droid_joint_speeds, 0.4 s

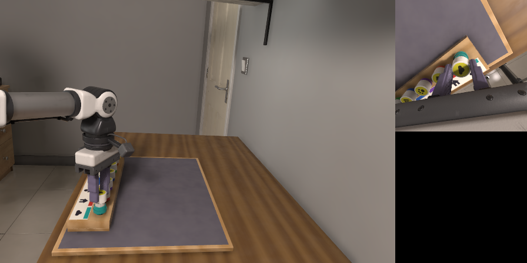R joints 95 102 -86 131 -78 85 -104, 555 -172 94, 1 0 -100, -64 -76 0, 32. Torso joints 602. Base. Camera 478 -851 459, 41 87 -28, 91 -41 9

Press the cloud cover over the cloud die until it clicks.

[-0.01, -0.03, -0.08, 0.01, -0.07, -0.04, 0.01, 1.00, 0.000, 0.000, 0.000, 0.000]
